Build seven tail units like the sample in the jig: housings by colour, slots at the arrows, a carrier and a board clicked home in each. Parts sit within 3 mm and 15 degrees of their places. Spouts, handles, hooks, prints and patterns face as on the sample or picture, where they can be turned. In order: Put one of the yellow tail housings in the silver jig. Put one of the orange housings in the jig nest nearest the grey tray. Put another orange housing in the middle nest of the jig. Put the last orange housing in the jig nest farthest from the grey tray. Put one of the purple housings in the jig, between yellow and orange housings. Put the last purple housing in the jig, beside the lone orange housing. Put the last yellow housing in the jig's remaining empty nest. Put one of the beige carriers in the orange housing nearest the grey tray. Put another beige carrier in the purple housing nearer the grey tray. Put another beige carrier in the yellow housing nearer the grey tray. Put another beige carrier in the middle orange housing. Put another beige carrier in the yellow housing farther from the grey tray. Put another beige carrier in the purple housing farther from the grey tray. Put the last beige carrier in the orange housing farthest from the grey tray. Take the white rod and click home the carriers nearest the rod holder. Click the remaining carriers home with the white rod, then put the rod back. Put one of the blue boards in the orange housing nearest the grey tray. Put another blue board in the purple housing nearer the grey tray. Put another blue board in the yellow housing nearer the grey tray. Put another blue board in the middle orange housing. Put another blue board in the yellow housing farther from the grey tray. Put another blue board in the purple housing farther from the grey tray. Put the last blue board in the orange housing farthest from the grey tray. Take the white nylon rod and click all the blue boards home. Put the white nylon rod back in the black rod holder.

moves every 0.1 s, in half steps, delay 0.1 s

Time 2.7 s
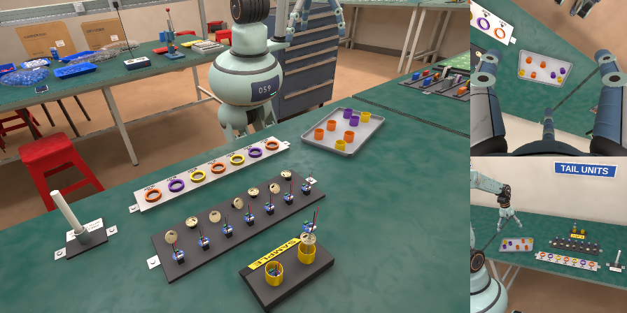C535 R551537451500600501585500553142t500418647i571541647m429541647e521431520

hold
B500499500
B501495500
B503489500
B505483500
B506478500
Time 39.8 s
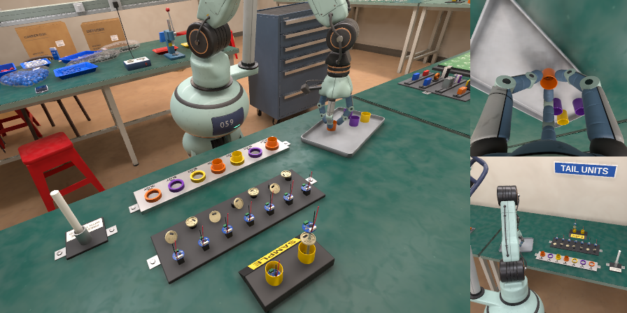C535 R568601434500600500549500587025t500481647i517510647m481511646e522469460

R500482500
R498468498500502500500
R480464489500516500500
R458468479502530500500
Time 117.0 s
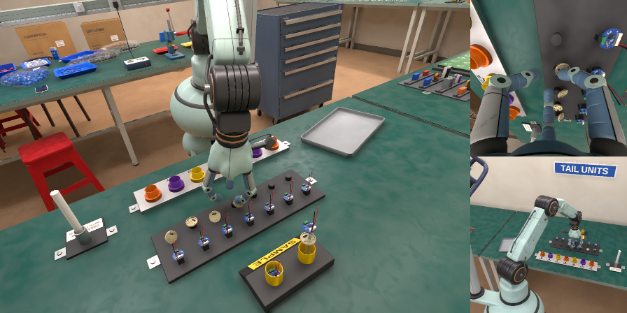C535 R488598359486599510492509401033t500476646i521513646m479512647e490486423

R489502508
R491502506
R492500503
R496496503
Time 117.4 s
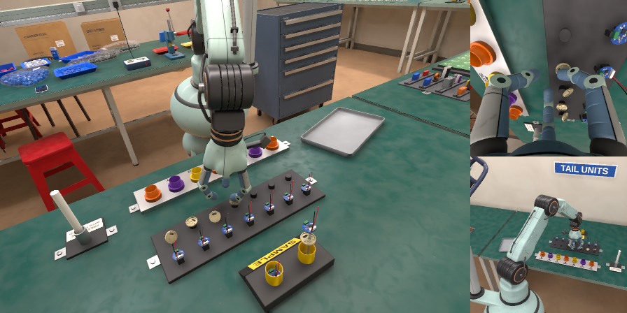C535 R485598360486599510493509401033t500476646i521512646m479512647e489485423

R500490502
R502486500498500500500
R509484492495500493500
R518486487489500486500
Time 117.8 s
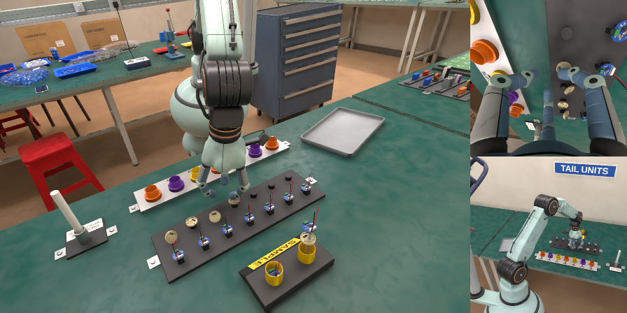C535 R485597360486599509492508401033t500476646i522512647m479512647e489483424

R524492484487500482500
R524496484489498482500
R512498490494500489500
R504500497497500496500
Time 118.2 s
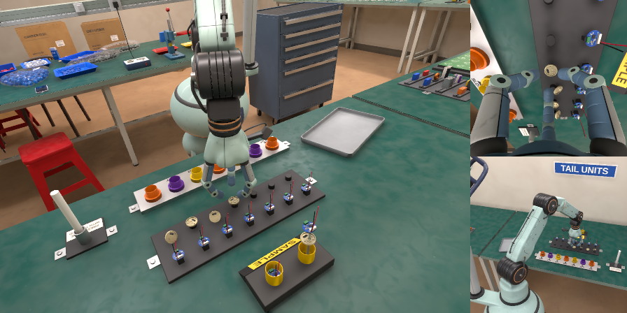C535 R490595357498600501493501400033t500476646i522512647m479512647e487481426

hold
hold
R498514502
R499526504
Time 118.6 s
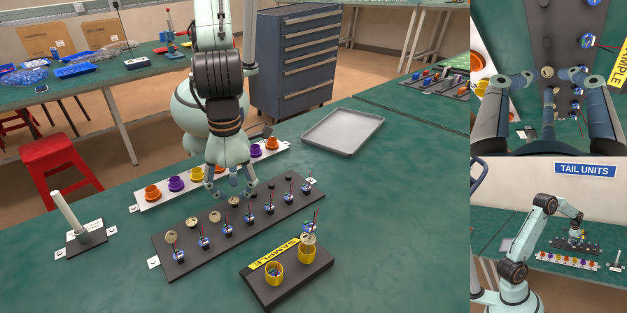C535 R491595357499600500493500400033t500476646i522512647m479512647e487481427

R499528504
R500522500
R500516500
R500512500
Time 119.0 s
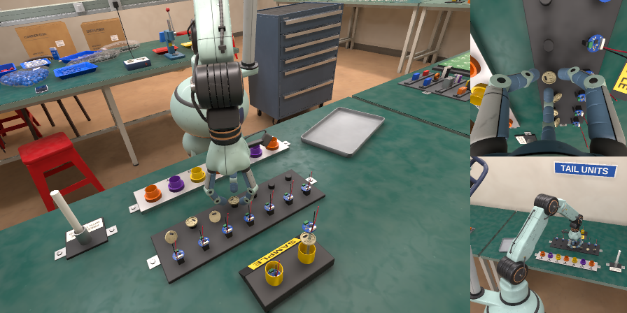C535 R490600357500600500493500400033t500476646i522512647m479512647e487483425

hold
hold
Rt500504501i495497500m505497500
hold
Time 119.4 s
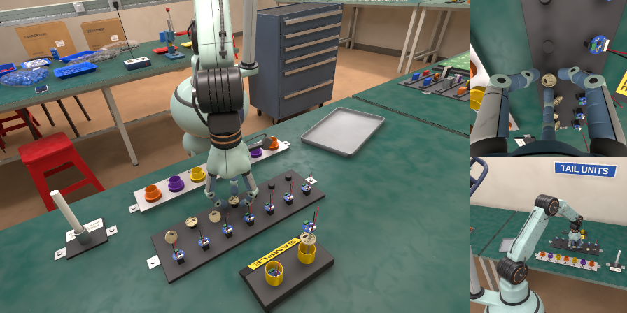C535 R490602357500600500493500400033t500476646i522512647m479512647e487484424

Rt500504500m505497499
Rt500506500i495497500m505497500
Rt500506500i495497500m505497500
Rt500501500i498499500m501500500
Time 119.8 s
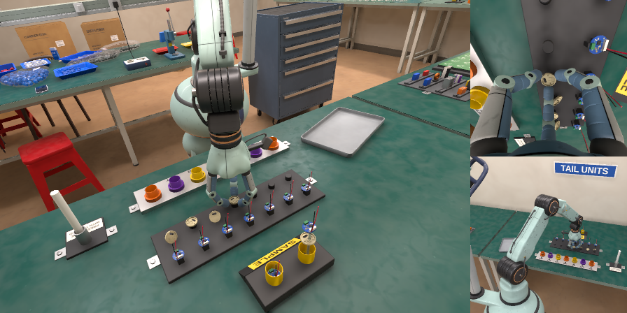C535 R490601357500600500493500400023t500480647i517510647m484509647e487484424

Rt500502498i496498497m503498497
Ri496498497
Ri497498498
Rm503499499
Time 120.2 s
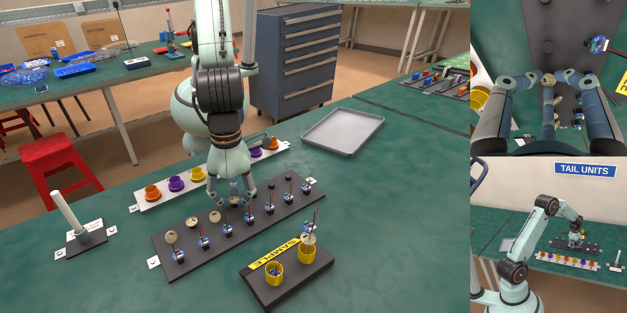C535 R490601357500600500493500400021t500481647i516509647m484509646e487484424

hold
R500498500
R498486502500502498500
R498472511500504498500
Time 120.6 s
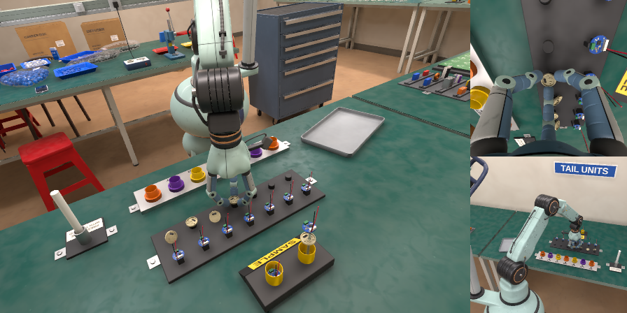C535 R490601357500600500493500400021t500481646i516509647m484509646e487483424

R490470534500508500500
R482474558500512500500
R474480582500516500500
R469484599502518500500
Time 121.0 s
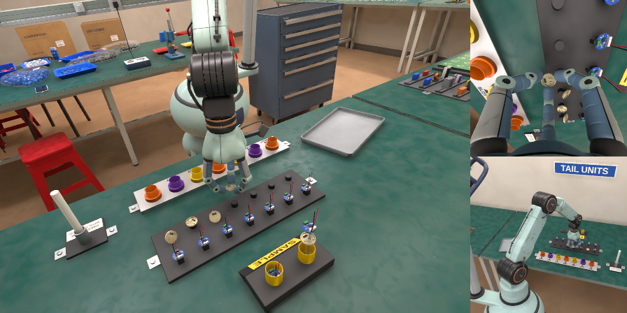C535 R488596364500600499488499401021t500481646i516509647m484509646e486476430

R471488599502520500500
R472494586502518502500
R479502565502516502500
R486506545502514500500
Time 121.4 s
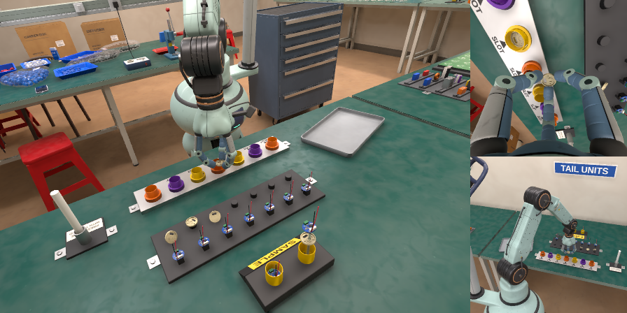C535 R482593384500600499474499403021t500481646i516509647m484509646e484466442

R492504524
hold
hold
hold
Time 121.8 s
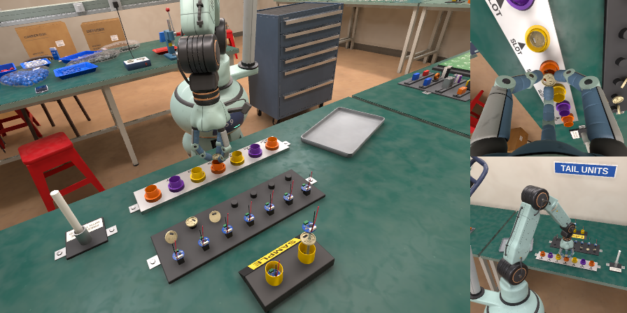C535 R480594391500600500468500405021t500481646i516509647m484509646e484464445

R500508498500494500500
R499514496500488500500
R500516498
R500512500
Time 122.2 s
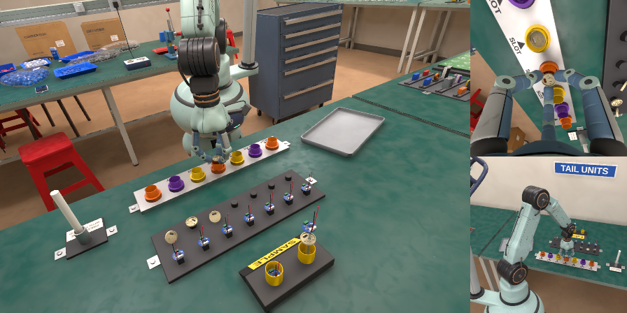C535 R480595390500600500472500404021t500481646i516509647m484509646e484465444

R500510500
R500510500
hold
R500508500
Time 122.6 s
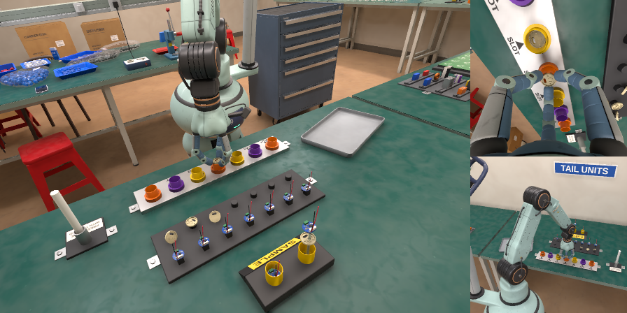C535 R480597390500600500473500404021t500481646i516509646m484509646e484465443

hold
hold
hold
hold
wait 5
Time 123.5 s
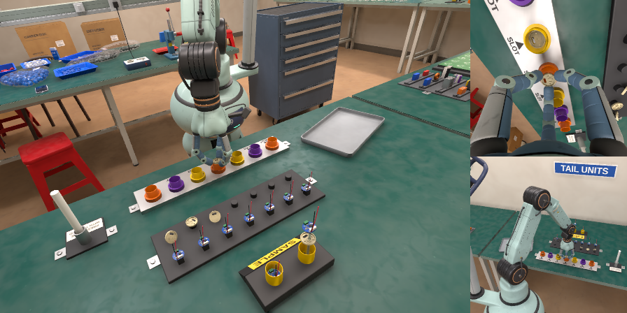C535 R480597390500600500473500404021t500481646i516509646m484509646e484465443

hold
Rt500502499i498499499m502498499
Rt500501500i499499500m501499500
R500510500t500499500i501501500m499501500
Rt500497500i503502500m497502500
Rt500496500i504502500m496502500
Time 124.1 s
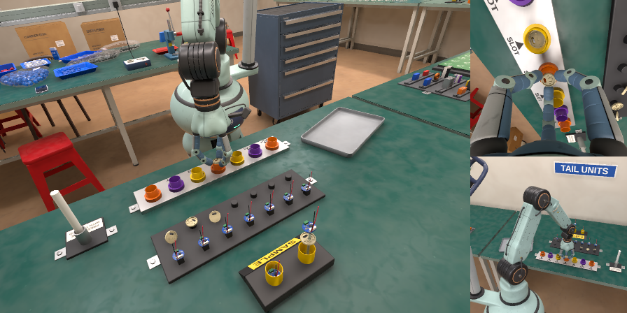C535 R480597390500600500473500404024t500480647i517510647m483510646e484466442

hold
Rm498501500
Rt500499500m499501500
Rt500499500m499501500
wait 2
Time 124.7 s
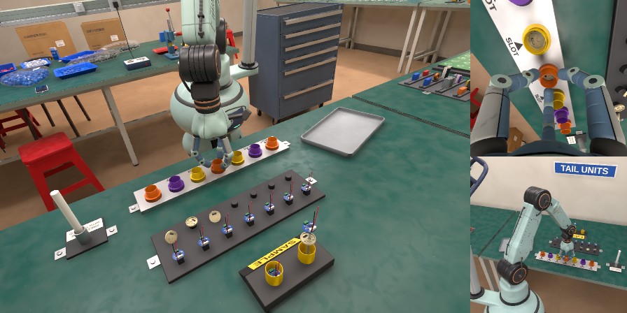C535 R480598390500600500473500404033t500475647i521512647m479512646e484466442

hold
R500484500
R501468496
R500466480498510500500
R499474458500520500500
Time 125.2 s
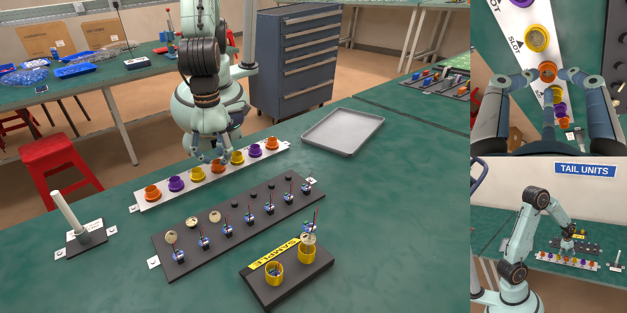C535 R480594389500600500472500404033t500475647i521512647m479512647e484464444

R500484429500530500500
R500492409500538500500
R500492394500542500500
R501492388500544500500
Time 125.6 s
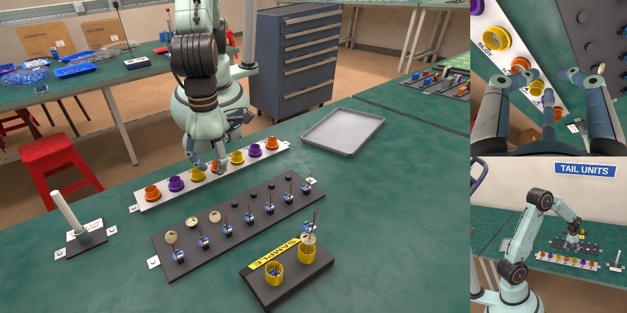C535 R480590370500600500446500416033t500475647i521512647m479512647e483471435

R500492394500544500500
R499492411498542500500
R500494433498536500500
R500498453498528500500
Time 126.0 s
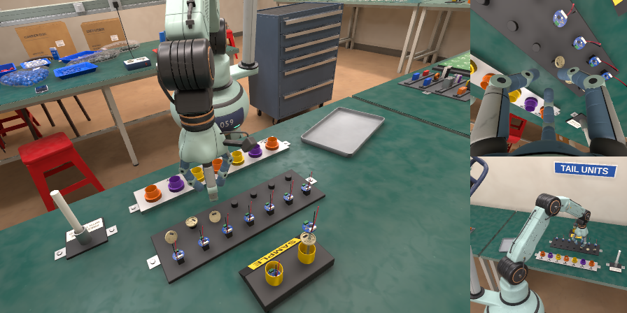C535 R480589352500600501425500434033t500475647i521512647m479512647e482480426

R500502476498516498500
hold
hold
hold
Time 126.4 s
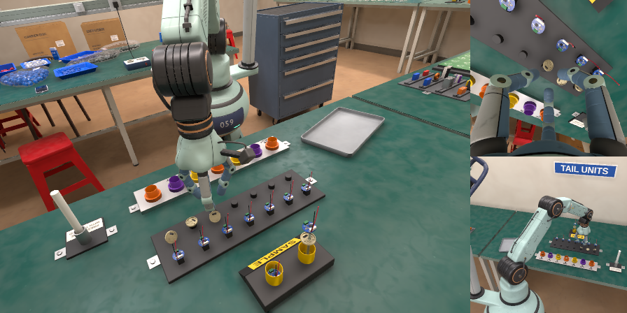C535 R480589347500600500418500442033t500475647i521512647m479512647e482484423

R501514508509500503500
R500528514519500503500
R501536516523498502500
R501536516521500502500
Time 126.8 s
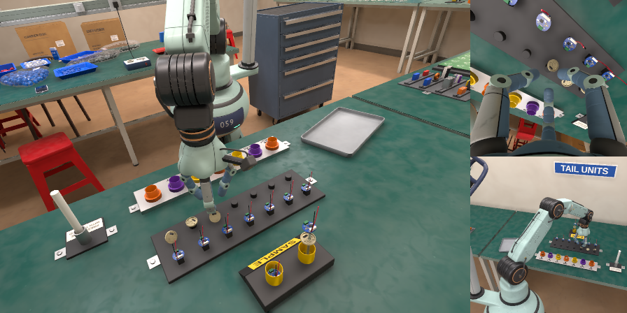C535 R480593349499600509418504442033t500475647i521512647m479512647e482487421

R500534512514500502500
R499532504
R498522502
R498508502
